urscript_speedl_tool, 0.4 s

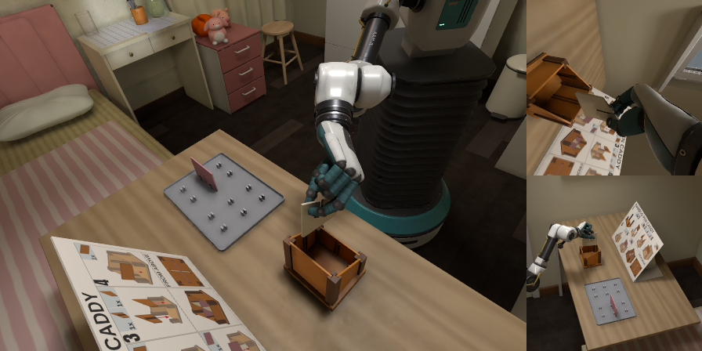R 41 390 303, -65 57 -50, 60 -2 -80, 1, tips 16 38 124, 24 54 126, 6 54 125, -10 41 62, -21 40 56. Base. Camera 601, -8 71 70, 99 11 0

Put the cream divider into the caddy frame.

speedl(in_tool([0.032, 0.042, 0.030, -0.18, 0.00, -0.13]), a=5)
rq_move(255)
set_thumb([0.000, 0.000, 0.000])
set_index([0.000, 0.000, 0.000])
set_middle([0.000, 0.000, 0.000])
set_ring([0.000, 0.000, 0.000])
set_little([0.000, 0.000, 0.000])
set_base([0.000, 0.000, 0.000])
